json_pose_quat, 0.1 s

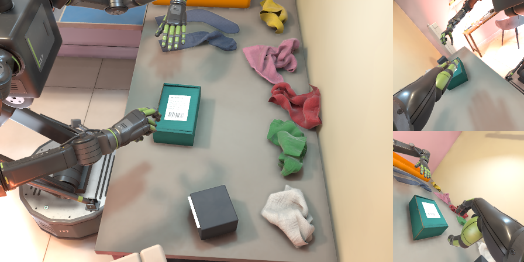R 455 -239 947, 39 43 -82, 55 60 58, 60, tips 15 9 124, 24 84 125, 6 84 125, -10 40 66, -21 39 60. L 470 217 888, -9 -30 -95, 1 95 -30, 29, tips 56 -104 74, 27 -143 97, 4 -153 101, -17 -145 97, -40 -123 85. Base. Camera 639 -933 1853, -3 61 -79, 100 6 0
{"right": {"position": [0.455, -0.239, 0.947], "rotation": [0.110, 0.345, 0.888, 0.283], "gripper": 0.060, "thumb": [0.015, 0.009, 0.124], "index": [0.024, 0.084, 0.125], "middle": [0.006, 0.084, 0.125], "ring": [-0.010, 0.040, 0.066], "little": [-0.021, 0.039, 0.060]}, "left": {"position": [0.470, 0.217, 0.888], "rotation": [0.043, -0.011, -0.988, 0.151], "gripper": 0.029, "thumb": [0.056, -0.104, 0.074], "index": [0.027, -0.143, 0.097], "middle": [0.004, -0.153, 0.101], "ring": [-0.017, -0.145, 0.097], "little": [-0.040, -0.123, 0.085]}, "base": [0.000, 0.000, 0.000]}

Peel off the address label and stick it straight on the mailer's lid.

{"done": true}
